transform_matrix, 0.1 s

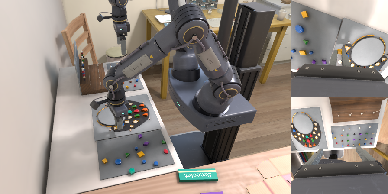R 408 -178 1034, 0 0 -100, 0 -100 0, 110. L 491 169 850, 0 1 -100, 21 -98 -1, 14. Camera 555 830 1497, -21 -77 -61, -97 26 0
right matrix: 1.000 0.000 -0.003 0.408 0.000 -1.000 0.000 -0.178 -0.003 0.000 -1.000 1.034; gripper: 0.110
left matrix: 0.977 0.212 0.001 0.491 0.212 -0.977 0.006 0.169 0.002 -0.006 -1.000 0.850; gripper: 0.014

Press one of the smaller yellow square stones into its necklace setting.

left matrix: 0.998 0.056 -0.002 0.459 0.056 -0.998 -0.002 0.131 -0.002 0.002 -1.000 0.845; gripper: 0.000
